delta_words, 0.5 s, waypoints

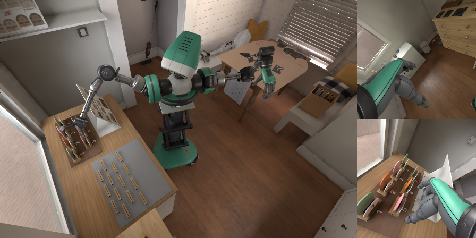R -627 1045 675, -11 99 -7, -59 -1 80, 62, tips 14 -6 124, 15 99 125, 6 43 74, -10 40 66, -21 39 59. L 532 676 763, 0 100 0, -30 0 95, 96, tips 15 12 123, 21 -106 124, 4 -106 125, -13 -107 122, -28 -104 102. Base. Camera 1268, 5 79 61, 100 -6 0

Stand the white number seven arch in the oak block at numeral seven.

R right 54 up 9 near 70 tipaway 0t500500500i500499500m500500500r500500500l501501500 L tipaway 0 B500500500
